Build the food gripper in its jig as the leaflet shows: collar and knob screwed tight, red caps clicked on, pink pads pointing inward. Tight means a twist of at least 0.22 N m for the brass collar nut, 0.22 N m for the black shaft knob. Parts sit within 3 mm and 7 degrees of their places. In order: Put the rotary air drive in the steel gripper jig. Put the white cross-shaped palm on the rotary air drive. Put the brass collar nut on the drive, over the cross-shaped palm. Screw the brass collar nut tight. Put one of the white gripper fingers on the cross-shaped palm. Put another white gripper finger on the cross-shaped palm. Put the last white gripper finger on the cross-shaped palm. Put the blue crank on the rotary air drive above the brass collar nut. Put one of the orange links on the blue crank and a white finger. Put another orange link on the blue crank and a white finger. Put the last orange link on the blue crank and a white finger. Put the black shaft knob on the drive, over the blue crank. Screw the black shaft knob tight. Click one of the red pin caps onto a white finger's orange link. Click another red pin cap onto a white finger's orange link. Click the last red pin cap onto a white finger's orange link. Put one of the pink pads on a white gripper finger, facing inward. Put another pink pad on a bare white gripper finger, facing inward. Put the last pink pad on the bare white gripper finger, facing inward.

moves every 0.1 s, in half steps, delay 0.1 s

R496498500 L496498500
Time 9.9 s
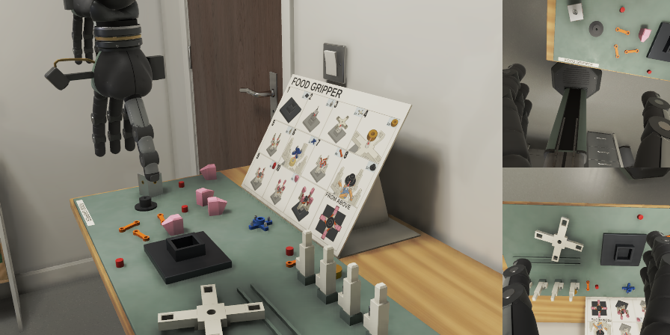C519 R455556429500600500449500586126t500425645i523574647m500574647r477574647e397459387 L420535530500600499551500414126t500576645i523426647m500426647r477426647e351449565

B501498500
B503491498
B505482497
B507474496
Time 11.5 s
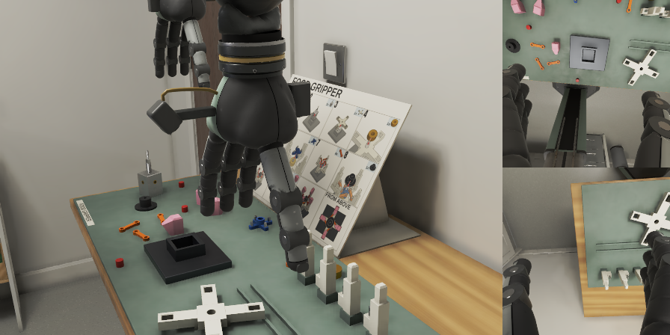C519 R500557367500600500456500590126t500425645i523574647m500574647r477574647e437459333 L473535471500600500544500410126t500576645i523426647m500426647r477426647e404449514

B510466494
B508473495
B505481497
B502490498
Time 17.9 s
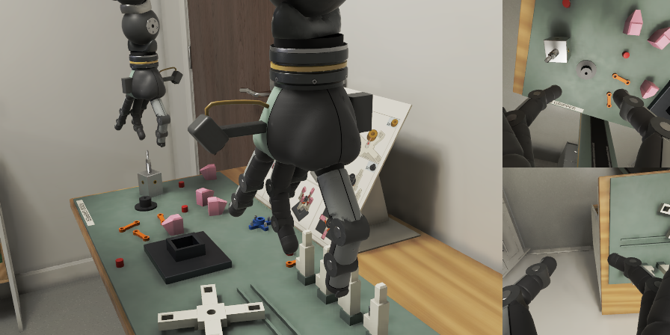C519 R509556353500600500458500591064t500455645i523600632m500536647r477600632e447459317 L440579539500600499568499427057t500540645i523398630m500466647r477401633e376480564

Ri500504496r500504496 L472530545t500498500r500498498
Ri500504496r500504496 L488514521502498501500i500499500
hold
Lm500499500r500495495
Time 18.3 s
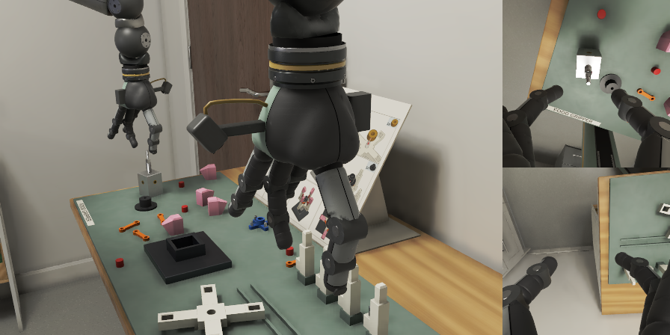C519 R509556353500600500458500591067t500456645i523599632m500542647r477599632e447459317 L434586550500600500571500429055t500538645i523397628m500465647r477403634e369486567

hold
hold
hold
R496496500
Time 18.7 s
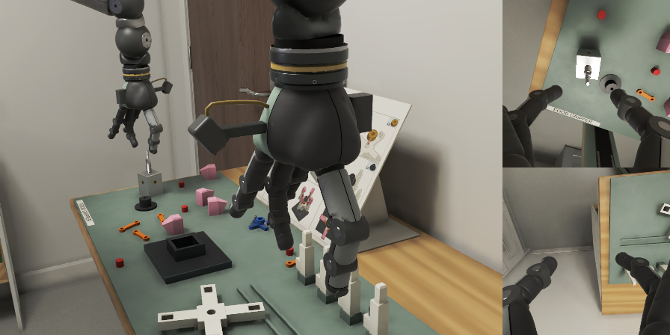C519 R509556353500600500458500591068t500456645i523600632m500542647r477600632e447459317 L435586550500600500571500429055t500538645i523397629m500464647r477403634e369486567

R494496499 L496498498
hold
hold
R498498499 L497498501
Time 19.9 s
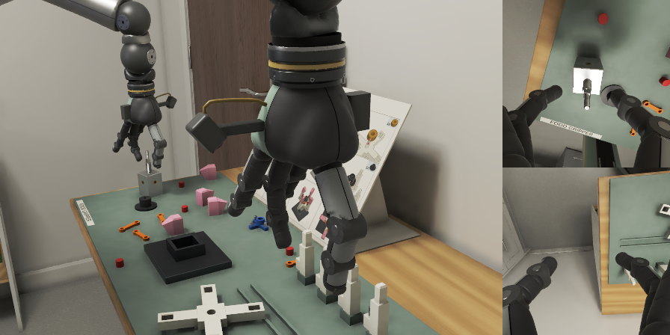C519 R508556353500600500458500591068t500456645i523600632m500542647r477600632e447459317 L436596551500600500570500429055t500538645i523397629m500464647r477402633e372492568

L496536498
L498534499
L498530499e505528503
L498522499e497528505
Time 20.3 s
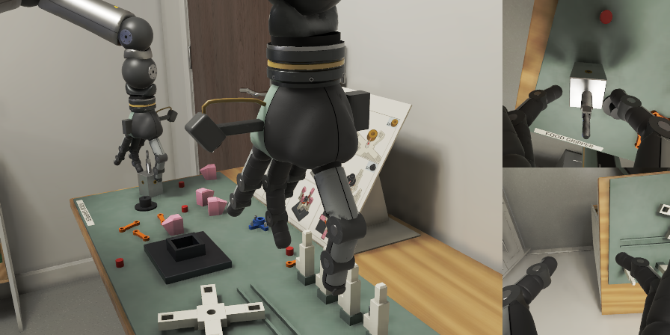C519 R508556353500600500458500591068t500456645i523600632m500542647r477600632e447459317 L436604551500600500570500429055t500538645i523397629m500464647r477402633e373497569

hold
hold
hold
L498498499t500496500m500504500
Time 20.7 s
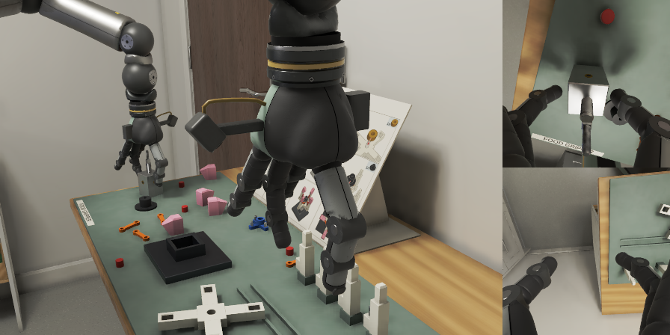C519 R508556353500600500458500591068t500456645i523600632m500542647r477600632e447459317 L436606551500600500570500429055t500538645i523397629m500464647r477402633e373501569

Lt500493500m500507500
Lt500490500m500510500
Lt500495500m500504500
Lt500493499i500501501m500510498r500496497
Lt500499500i500500499m500502500r500495496
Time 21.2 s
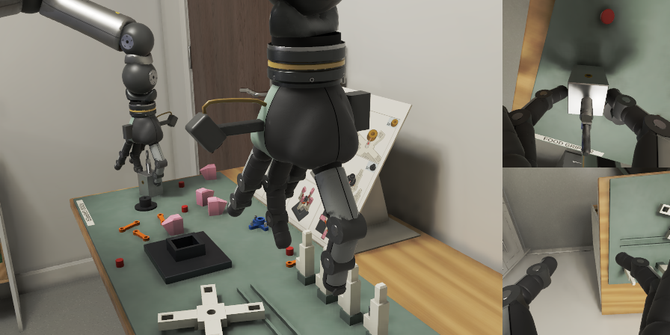C519 R508556353500600500458500591068t500456645i523600632m500542647r477600632e447459317 L436606551500600500570500429041t500531645i523397629m500472647r477402633e373501569

Lt500496500m500504500
Lt500494499i500501500m500509498r500498498
Lt500485496i500501501m500521493r500502502
Lt500478492i500503503m500532486r500506505
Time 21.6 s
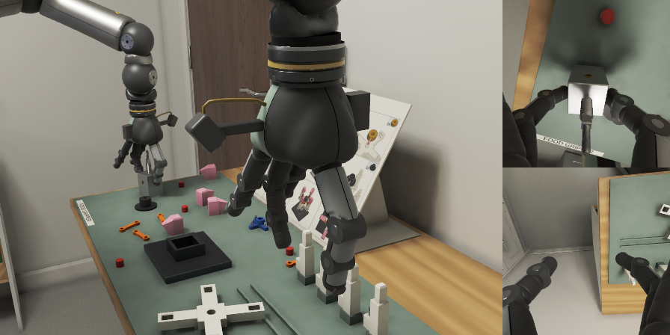C519 R508556353500600500458500591068t500456645i523600632m500542647r477600632e447459317 L436606551500600500570500429037t500529645i523401632m500474647r477399630e373501569

Li500505504r500508506
Lt500478493i500506505m500531487r500508506
Lt500479493i500506504r500506505
Lt500480493i500505503r500507504
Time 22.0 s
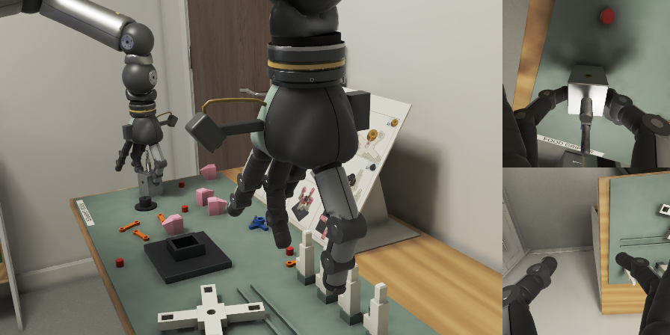C519 R508556353500600500458500591068t500456645i523600632m500542647r477600632e447459317 L436606551500600500570500429033t500527645i523406636m500476646r477406637e373501569

Lm500530488
L498484499r500502501
L500462496
L510450469498504499500
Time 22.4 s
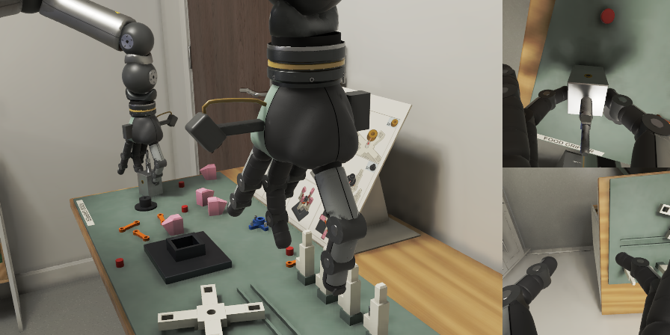C519 R508556353500600500458500591068t500456645i523600632m500542647r477600632e447459317 L436605551500600500570500429033t500527645i523415643m500476646r477416643e373501569

L524454430498508499500
L537468398500512500500
L543484385502514501500t500481494i500496497m500529488e593480471
L545492382500514500500e599482463
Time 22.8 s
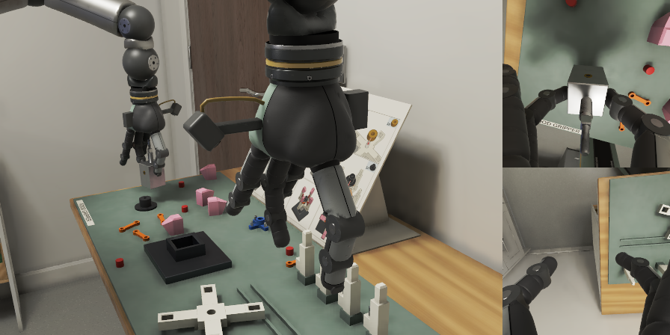C519 R508556353500600500458500591068t500456645i523600632m500542647r477600632e447459317 L441597537500600500566500425033t500527645i523415643m500476646r477416643e380497567

L543492381500514500500e604490454
L540492382498512499500e600492447
L540494382498512499500
L542492383498514499500
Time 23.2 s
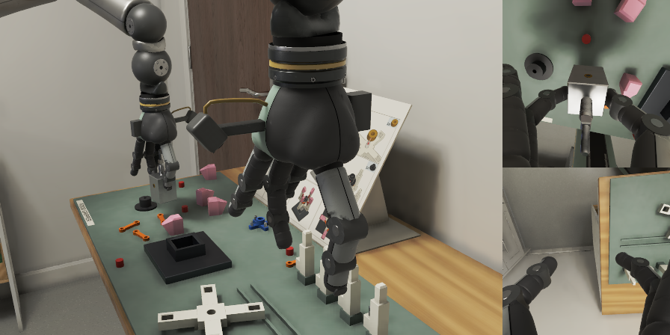C519 R508556353500600500458500591068t500456645i523600632m500542647r477600632e446459317 L451596511500600500558500419034t500527645i523416643m500476646r477416643e402494558

L542492383498514499500
L541492384500514500500
L540492386501514498500
L532498404499510497500
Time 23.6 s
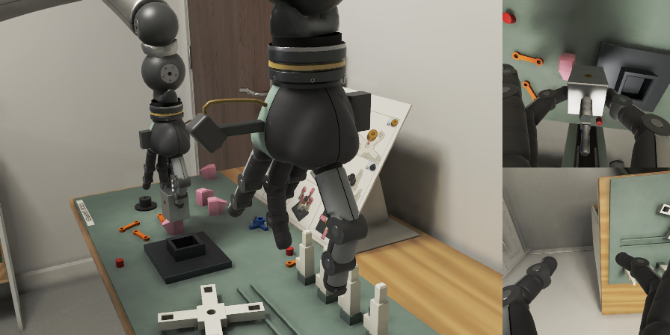C519 R508556353500600500458500591068t500456645i523600632m500542647r477600632e446459317 L460594485499600500549500413034t500527645i523416643m500476646r477416643e423494541

L522504431498508499500e542502440
L512506461
L503502488
L498502499
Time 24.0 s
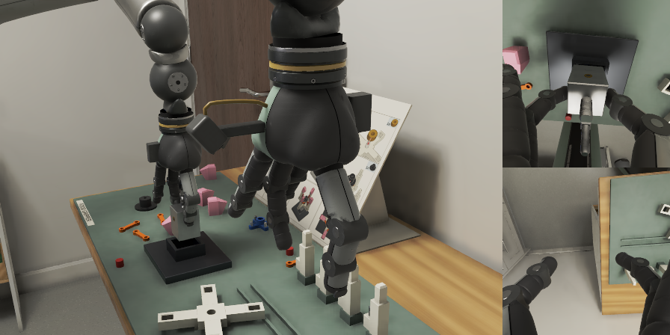C519 R508556353500600500458500591068t500456645i523600632m500542647r477600632e446459317 L466595469499600500544500410034t500527645i523416643m500476646r477416643e433494527

hold
hold
hold
L494498499501502498500
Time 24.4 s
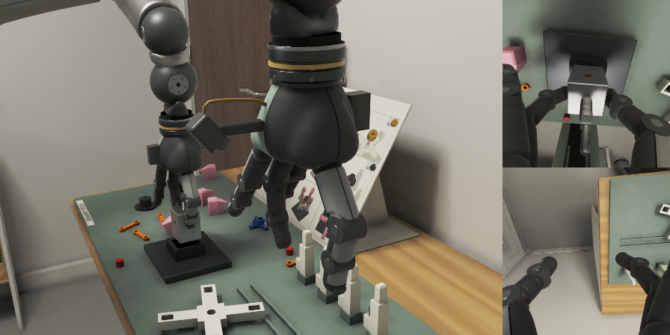C519 R508556353500600500458500591068t500456645i523600632m500542647r477600632e446459317 L466596468500600500544500410034t500527645i523416643m500476646r477416643e433495527

L493500497
hold
L496500500
L496512500
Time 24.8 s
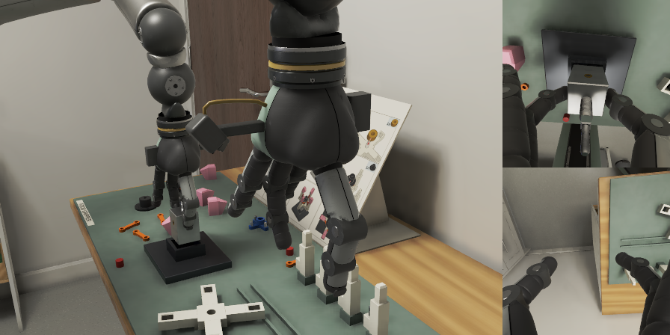C519 R508556353500600500458500591068t500456645i523600632m500542647r477600632e446459317 L465596468500600500543500410034t500527645i523416643m500476646r477416643e433495527

L496524500502500501500
L497526501
L497520501
L497510501
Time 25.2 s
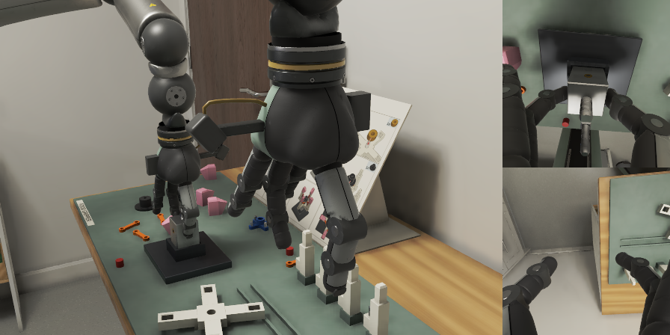C519 R508556353500600500458500591068t500456645i523600632m500542647r477600632e446459317 L465601468500600501543501410034t500527645i523416643m500475646r477416643e434498526

L497502501
hold
hold
L497498501t500490497i500497498m500516495r500498499
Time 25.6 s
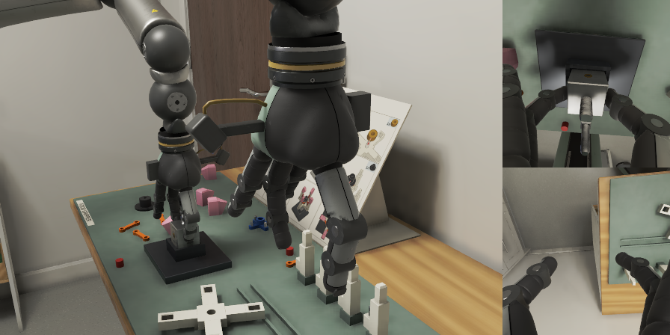C519 R508556353500600500458500591068t500456645i523600632m500542647r477600632e446459317 L465602468500600501543501410034t500527645i523416643m500475646r477416643e434499526

Lt500501500i500499500m500501500r500499500
Lm500499500
hold
Lt500501500m500500499r500501500
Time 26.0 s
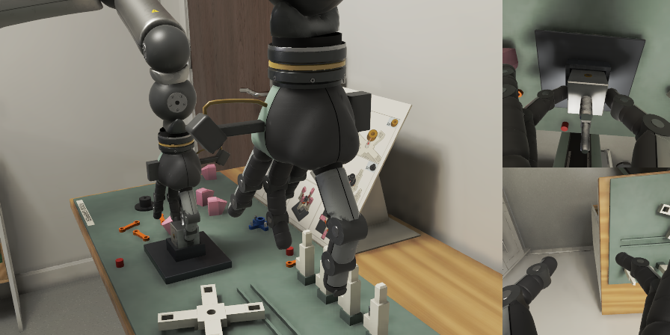C519 R508556353500600500458500591068t500456645i523600632m500542647r477600632e446459317 L465603468500600501543501410037t500529645i523416643m500473647r477415643e434499526

Lm500499500r500499500
Lt500505500i500496497m500495500r500496498
Lt500506500i500489493m500494500r500489493
Lt500504500m500496500r500490493
Li500489492r500494495
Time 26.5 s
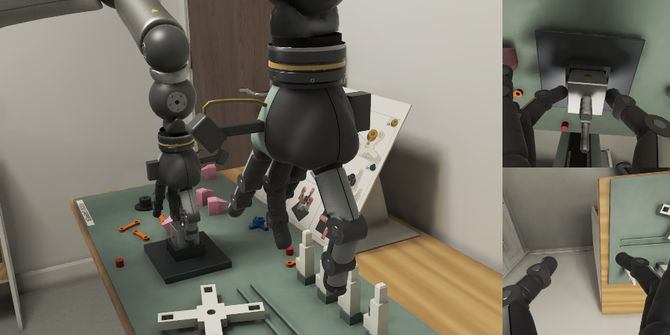C519 R508556353500600500458500591068t500456645i523600632m500542647r477600632e446459317 L465602468500600501543501410044t500532645i523413641m500470647r477411640e434499526

Li500491493r500491493
Li500492494
Lr500491493
Li500497497r500494495
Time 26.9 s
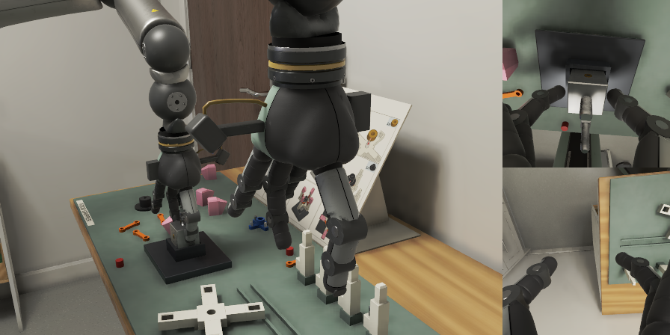C519 R508556353500600500458500591068t500456645i523600632m500542647r477600632e446459317 L465602468500600501543501410048t500533645i523400632m500468647r477404635e434499526

hold
L497488501r500498498
L497466501i500496497
L497442501498500499500e490454502
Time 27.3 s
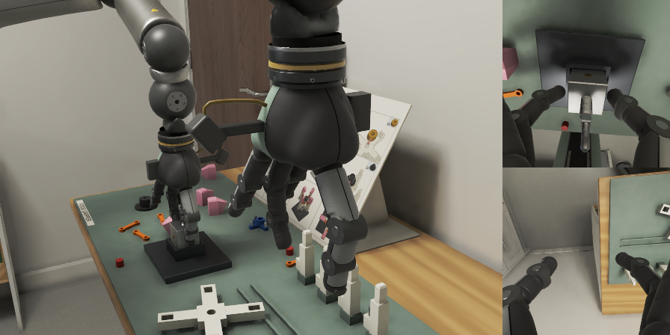C519 R508556353500600500458500591068t500456645i523600632m500542647r477600632e446459317 L465602468500600501543501410048t500533645i523400632m500468647r477398630e434498526

L498424499i500497497r500498498e486430498
R496496500 L497422501i500499499e483434499
L496430505e482454505
L492446521500498500500e478470518
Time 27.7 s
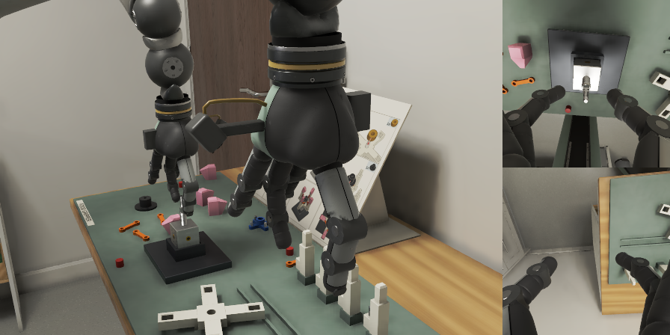C519 R508556353500600500458500591068t500456645i523600632m500542647r477600632e446459317 L465587468500600500543500410048t500533645i523397629m500468647r477400631e431486526

L489470546498496499500e470484535
L483486574499492502500e457488553
L477492600499490502500
L475492614500490500500
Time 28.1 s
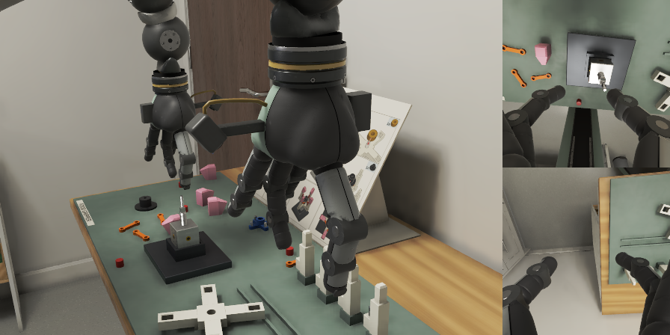C519 R508556353500600500458500591068t500456645i523600632m500542647r477600632e446459317 L463579477500600500546500411048t500533645i523397629m500468647r477399631e424481534

L472492615500488500500
L473492613500488500500
L474494616502488501500
L475494614502488501500
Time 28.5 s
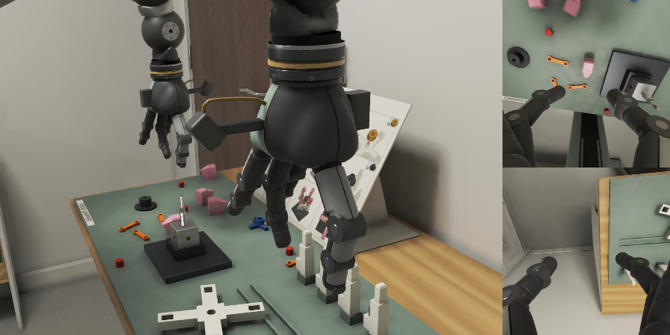C519 R508556353500600500458500591068t500456645i523600632m500542647r477600632e446459317 L458578502500600499554499416048t500533645i523397629m500468647r477399631e407481550

L474492616500488500500e428502541
L473492613500488500500
L474494607502490501500
L479494587502492501500
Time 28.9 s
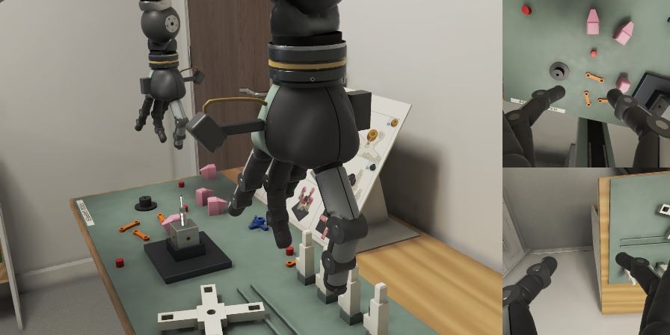C519 R508556353500600500458500591068t500456645i523600632m500542647r477600632e446459317 L454576527500600499561499421048t500533645i523397629m500468647r477399631e391483560

L484496561500494500500
L492496536500496500500
hold
L497498501
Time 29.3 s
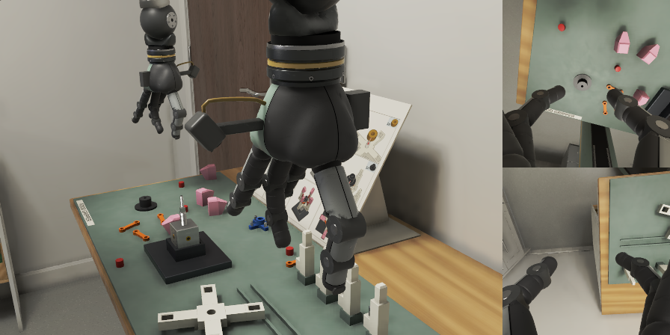C519 R508556353500600500458500591068t500456645i523600632m500542647r477600632e446459317 L451576542500600499565499424048t500533645i523397629m500468647r477399631e383484564

hold
hold
hold
R497498501503500499500
R496500498503502499500
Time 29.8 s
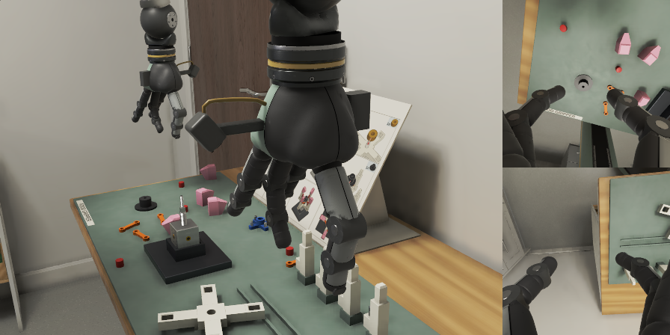C519 R508556353500600500458500591068t500456645i523600632m500542647r477600632e446459317 L450576542500600499565500424048t500533645i523397629m500468647r477399631e383484564

R493500497503504499500
R491502496504504500500
R491502496506504501500
R491502496506506501500
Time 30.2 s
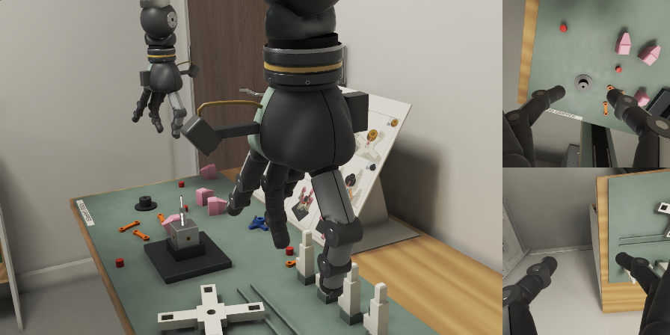C519 R508556352500600502460498592068t500456645i523600632m500542647r477600632e445460315 L451576542500600499565500424048t500533645i523397629m500468647r477399631e383484564

R490504498508508502500
R489506499510508502500
R487508500511508501500
R485510504513508501500e487532472
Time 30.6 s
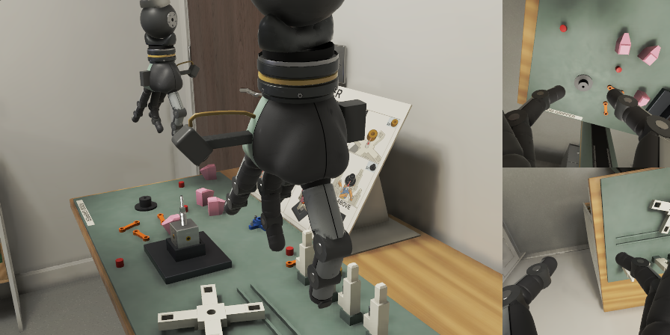C519 R506557352499600509465491593068t500456645i523600632m500542647r477600632e442464311 L451576542500600499565500424048t500533645i523397629m500468647r477399631e383484564

R483510508514508502500e491540472
R484512510514508502500e492538474
R484514515516508503500e491540476
R485514522518508504500e495544478
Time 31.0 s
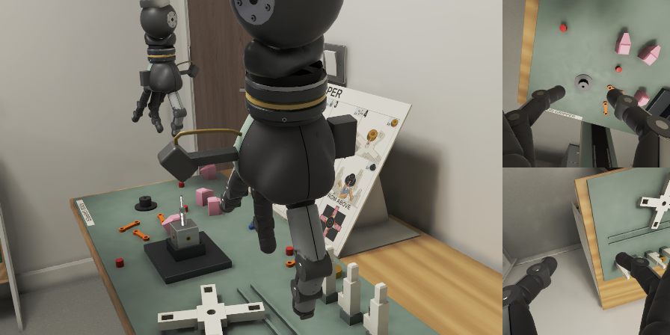C519 R503560354499598519471481594068t500456645i523600632m500542647r477600632e439471305 L451576542500600499565500424048t500533645i523397629m500468647r477399631e383484564

R484516530518506504500e498550477
R484514534518504504500e504552482
R485514542519502507500e507556481
R484512548521502508500e511560485
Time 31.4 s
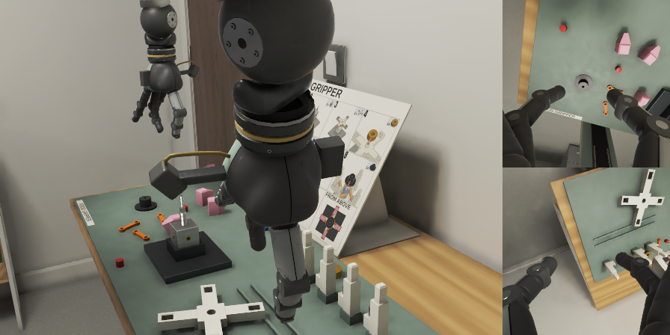C519 R500564360497594533477468592068t500456645i523600632m500542647r477600632e438482300 L451576542500600499565500424048t500533645i523397629m500468647r477399631e383484564

R485512555522500506500e515560492
R484508561520496505500e519560493
R484504567519494507500e527556499
R484500572519494507500e530556503
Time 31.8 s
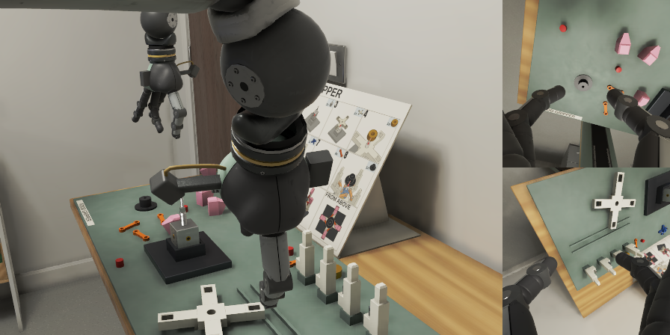C519 R497567372492588547478453585068t500456645i523600632m500542647r477600632e440494297 L451576542500600499565500424048t500533645i523397629m500468647r477399631e383484564

R482498576517492506500e535554510
R480492579515488505500e543548516
R478488580514486504500e547542522
R477484578512484503500e548534525
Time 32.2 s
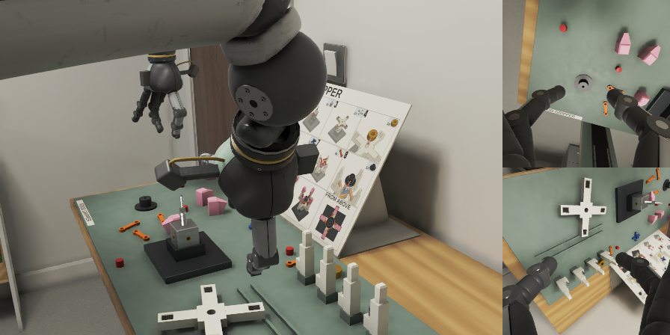C519 R494566389485581557476441577068t500456645i523600632m500542647r477600632e447505299 L451576542500600499565500424048t500533645i523397629m500468647r477399631e383484564

R474482578509482504500e552530531
R471478575507482503500e553518534
R472476569504482500500e553506534
R469476565503482499500e551498537
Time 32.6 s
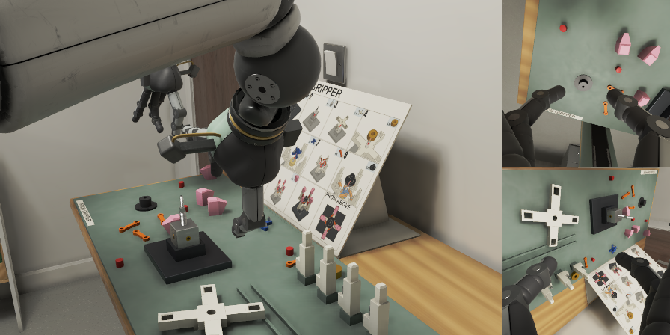C519 R489563406475576560468435569068t500456645i523600632m500542647r477600632e458511305 L451576542500600499565500424048t500533645i523397629m500468647r477399631e383484564

R470476559499480497500e552492544
R471476553497480496500e549482545
R471474548494482495500e549476547
R471476539492484494500e540466546
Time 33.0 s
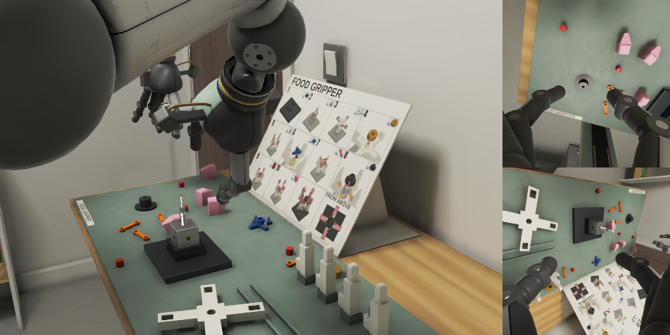C519 R483558419467577555457436563068t500456645i523600632m500542647r477600632e469509314 L450576542500600499565500424048t500533645i523397629m500468647r477399631e383484564

R472480531490484493500e535456547
R475480526488484492500e532450548
R478482518487486490500e525448545
R483484512485488489500e520444542
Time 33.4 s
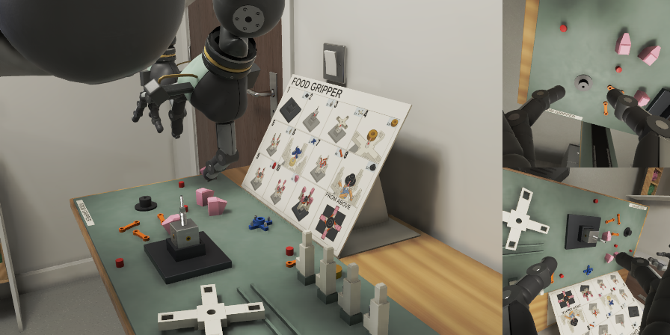C519 R477553427465582545446443562068t500456645i523600632m500542647r477600632e477500324 L450576542500600499565500424048t500533645i523397629m500468647r477399631e383484564

R486484507484490488500e515442543
R490484502484492488500e508440539
R494484499483494485500e504438535
R496484494483496485500e498438532
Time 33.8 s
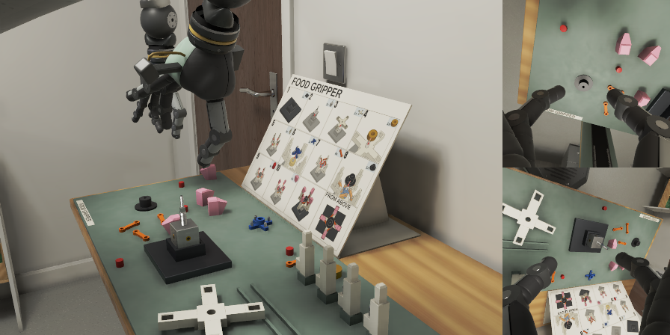C519 R475550428470590532437456564068t500456645i523600632m500542647r477600632e480487332 L450576542500600499565500424048t500533645i523397629m500468647r477399631e383484564

R500486491483498485500e494440531
R501486487484500486500e489444528
R505486485484500486500e485444526
R507486481484500486500e483446523
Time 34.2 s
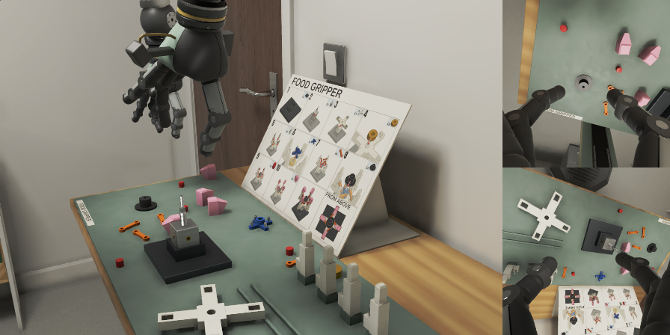C519 R475547426479596520432471567068t500456645i523600632m500542647r477600632e478474338 L450576542500600499565500424048t500533645i523397629m500468647r477399631e383484564

R509486482486502487500e482452520
R509484482488504488500e480456519
R508486484490504489500e481460517
R508486484490504489500e482464516
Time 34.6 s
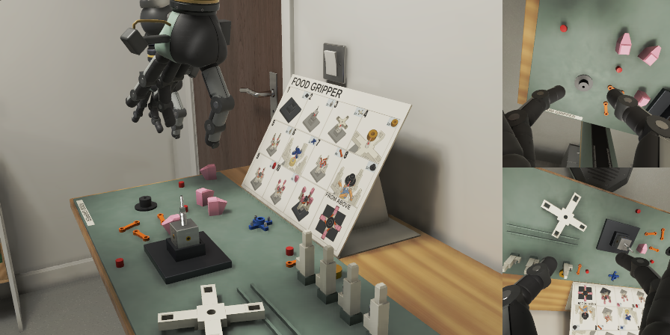C519 R477544423489599510430485570068t500456645i523600632m500542647r477600632e473463342 L450576542500600499565500424048t500533645i523397629m500468647r477399631e383484564

R506488483491504491500e482470514
R505488485493504492500e483474512
R506488487493502492500e488478512
R503492488494502495500e490482511
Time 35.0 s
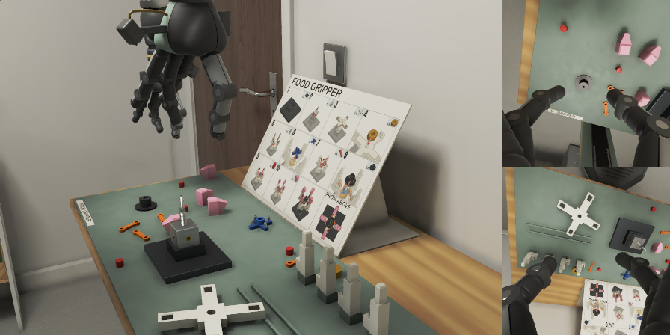C519 R479542419496600503432495573068t500456645i523600632m500542647r477600632e469456344 L450576542500600499565500424048t500533645i523397629m500468647r477399631e383484564

R502494492495502496500e492486507
R501496494e495492506
R500496496
hold
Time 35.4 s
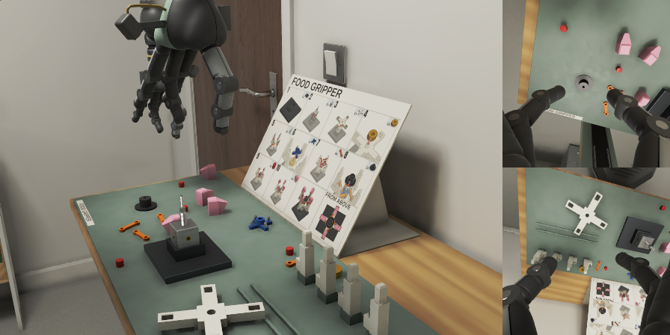C519 R480541418500600500433500574068t500456645i523600632m500542647r477600632e467453345 L450576542500600499565500424048t500533645i523397629m500468647r477399631e383484564

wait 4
R499500497
hold
hold
R496522498
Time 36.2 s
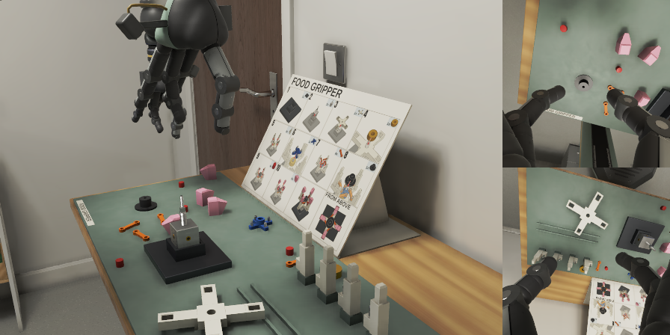C519 R481541417500600500433500574068t500456645i523600632m500542647r477600632e467453345 L450576542500600499565500424048t500533645i523397629m500468647r477399631e383484564

R496548498
R501576498
R501600498e542536520
R499610497501500498500e552558520
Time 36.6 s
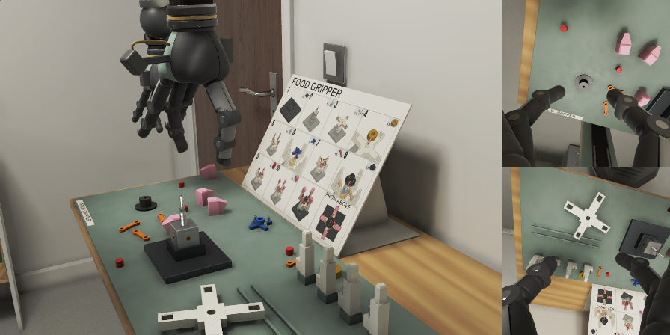C519 R481554417499600500433500574068t500456645i523600632m500542647r477600632e471458346 L450576542500600499565499424048t500533645i523397629m500468647r477399631e383484564

R498614499e557572520
R498614499e555584519
R496614498e550586521
R496614498e544590519
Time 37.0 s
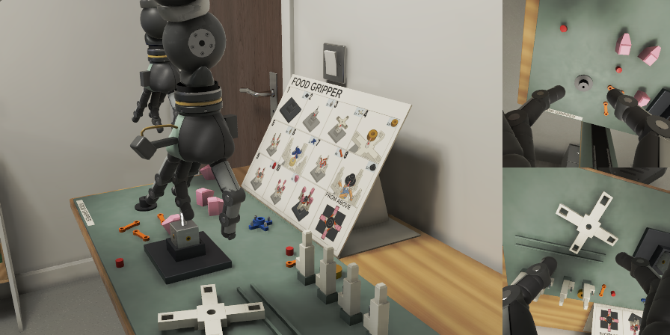C519 R481579417500600499433500574068t500456645i523600632m500542647r477600632e483472351 L450576542500600499565500424048t500533645i523397629m500468647r477399631e383484564

R498606499e536588517
R498582499
R498558499e515550509
R498528499503500499500e506532501
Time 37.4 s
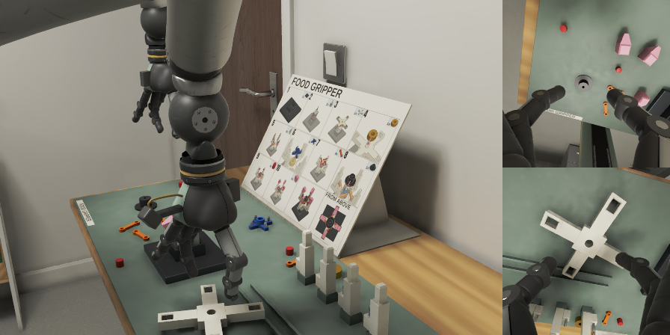C519 R481600417500600499433501574068t500456645i523600632m500542647r477600632e491490355 L451576542500600499565500424048t500533645i523397629m500468647r477399631e383484564

hold
R496498498
hold
R498502499
